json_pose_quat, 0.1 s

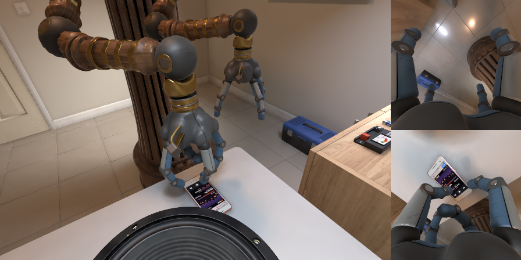R 801 -234 62, 13 1 -99, -99 -5 -13, 0, tips 0 -25 179, 50 0 179, 0 -26 114, -49 0 179. L 581 88 60, 0 0 -100, 0 -100 0, 195, tips 0 110 179, 110 0 179, 0 -110 179, -110 0 179. Camera 1152 -404 460, -74 37 -56, 50 86 -8
{"right": {"position": [0.801, -0.234, 0.062], "rotation": [0.046, -0.725, 0.686, -0.043], "gripper": 0.000, "thumb": [0.000, -0.025, 0.179], "index": [0.050, 0.000, 0.179], "middle": [0.000, -0.026, 0.114], "ring": [-0.049, 0.000, 0.179]}, "left": {"position": [0.581, 0.088, 0.060], "rotation": [0.001, -1.000, 0.000, 0.001], "gripper": 0.195, "thumb": [0.000, 0.110, 0.179], "index": [0.110, 0.000, 0.179], "middle": [0.000, -0.110, 0.179], "ring": [-0.110, 0.000, 0.179]}}

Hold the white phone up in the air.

{"right": {"position": [0.803, -0.234, 0.065], "rotation": [0.003, -0.727, 0.687, -0.006], "middle": [0.000, -0.026, 0.113]}}
